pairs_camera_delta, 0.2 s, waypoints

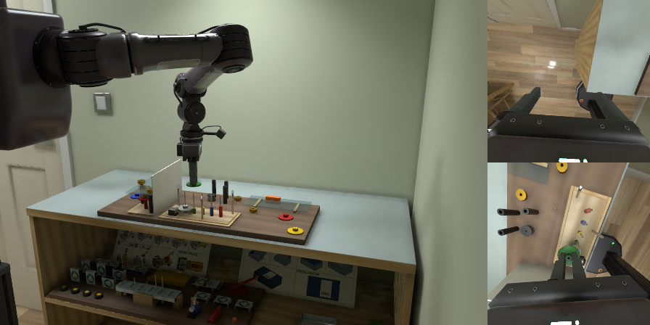R -153 53 1257, 0 97 26, 2 26 -97, 12. L -799 -170 1461, 0 97 25, 95 8 -31, 110. Base. Camera 497, 0 -97 -25

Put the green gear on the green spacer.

R: position x=+1 y=+9 z=-19 rotation rx=-0.2 ry=+0.0 rz=+0.0 grip=-12 | L: position x=+0 y=+0 z=+0 rotation rx=+0.0 ry=+0.0 rz=+0.1 | base forward=+0 left=+0 turn_left=+0.0
